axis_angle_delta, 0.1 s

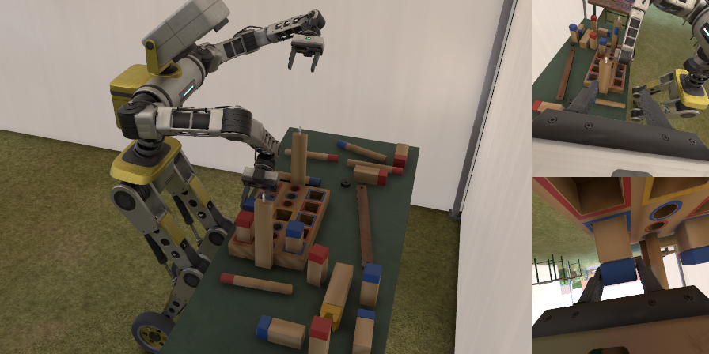R 379 -162 119, 0 -86 -50, 100 0 0, 52. L 401 314 391, 0 -87 -50, -100 0 0, 71. Base. Camera 830 -1422 1162, -25 78 -57, 95 31 0

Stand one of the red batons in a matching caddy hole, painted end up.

right position: -0.1 -0.5 3.3; rotation: 0.59 0.50 0.64 2.3
left position: 0.0 0.0 0.0
base: 0.0 0.0 0.0
